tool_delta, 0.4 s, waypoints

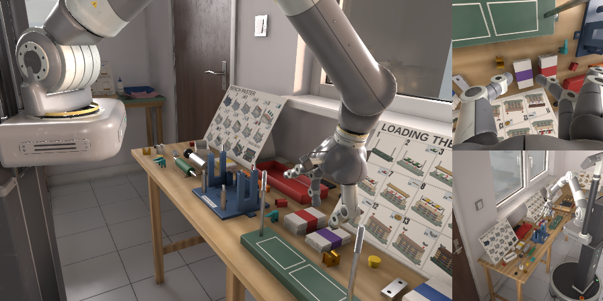R 226 352 650, -10 97 24, -33 -26 91, 46, tips 0 -43 176, 30 119 162, 0 27 178, -30 119 162. Base. Camera 463, 0 32 95, 100 -2 0

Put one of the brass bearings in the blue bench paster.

R506439520497499498484t500509499i500505496m500493499r500505496 B500500500
